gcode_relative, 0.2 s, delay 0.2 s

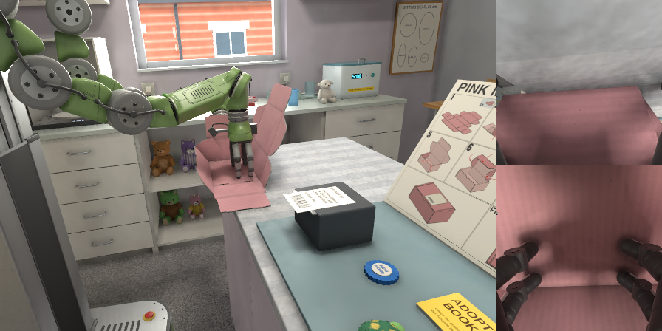R 534 37 867, 1 0 -100, -3 100 0, 79, tips 18 -48 147, 18 48 146, -18 48 146, -18 -50 146. L 506 167 862, 7 -70 -71, 100 2 9, 126, tips 19 85 140, 18 -84 140, -18 -102 128, -18 98 132. Base. Camera 441 -850 1208, 12 93 -35, 99 -14 -5

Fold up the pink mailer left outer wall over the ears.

T1 G91 G1 X0.0 Y0.0 Z0.0 A0.0 B0.0 C0.0 S81.1
T2 G91 G1 X-1.1 Y0.7 Z4.0 A-0.3 B1.2 C0.1 S126.1
T2 M100 (thumb) -0.1 1.4 -1.7
T2 M100 (index) 0.0 2.6 0.3
T2 M100 (middle) 0.0 1.0 0.9
T2 M100 (ring) 0.0 -2.5 2.4
M100 (base) -0.1 -0.2 0.0
